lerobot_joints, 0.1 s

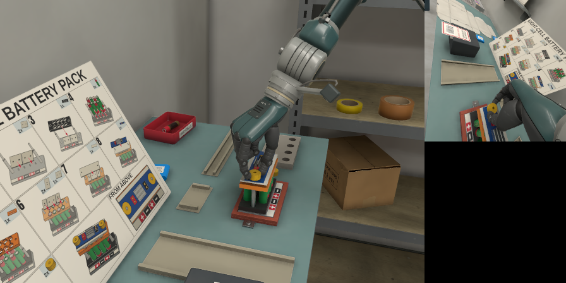R joints 141 34 -147 127 88 -18 38, 450 -41 103, 0 -1 -100, 66 75 -1, 8, tips 16 31 124, 15 63 125, 6 45 63, -10 43 56, -22 42 51. Torso joints 628. Base. Camera 289 666 517, 30 -85 -44, -94 -33 0
{"j1.pos": 140.9, "j2.pos": 33.7, "j3.pos": -147.0, "j4.pos": 126.6, "j5.pos": 87.8, "j6.pos": -17.8, "j7.pos": 37.8, "grip.pos": 8, "thumb_x.pos": 16.0, "thumb_y.pos": 31.1, "thumb_z.pos": 123.9, "index_x.pos": 15.3, "index_y.pos": 62.7, "index_z.pos": 124.9, "middle_x.pos": 6.4, "middle_y.pos": 44.7, "middle_z.pos": 63.2, "ring_x.pos": -10.0, "ring_y.pos": 43.3, "ring_z.pos": 55.8, "little_x.pos": -22.0, "little_y.pos": 42.2, "little_z.pos": 50.5, "t1.pos": 627.8, "forward.pos": 0.0, "left.pos": 0.0, "turn_left.pos": 0.0}

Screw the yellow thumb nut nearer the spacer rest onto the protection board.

{"j1.pos": 138.8, "j2.pos": 35.4, "j3.pos": -142.1, "j4.pos": 129.3, "j5.pos": 71.6, "j6.pos": -27.7, "j7.pos": 62.4, "grip.pos": 0, "thumb_x.pos": 17.7, "thumb_y.pos": 43.2, "thumb_z.pos": 120.1, "index_x.pos": 17.5, "index_y.pos": 50.1, "index_z.pos": 121.0, "middle_x.pos": 6.3, "middle_y.pos": 44.3, "middle_z.pos": 63.2, "ring_x.pos": -10.4, "ring_y.pos": 42.7, "ring_z.pos": 56.1, "little_x.pos": -21.6, "little_y.pos": 42.2, "little_z.pos": 50.4, "t1.pos": 627.5, "forward.pos": 0.0, "left.pos": -0.1, "turn_left.pos": 0.0}
